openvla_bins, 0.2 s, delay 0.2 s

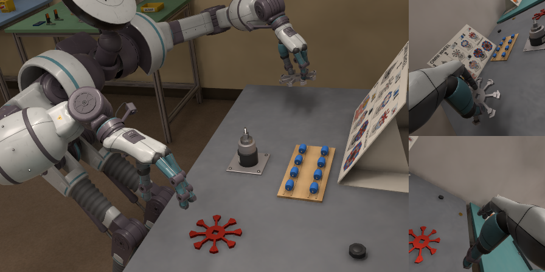R -84 128 1021, 32 92 24, 69 -5 -72, 119, tips 21 -14 152, 30 130 154, 6 130 155. L 322 -217 1634, 26 86 43, -48 -27 83, 28, tips 21 -24 153, 23 -89 155, 9 -55 79. Camera 815, -13 -85 -50

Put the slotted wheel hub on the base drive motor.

128 128 128 128 128 128 255 128 128 128 128 128 128 128 128 128 114 123 113 125 133 123 27 128 128 128 128 128 128 128 128 128
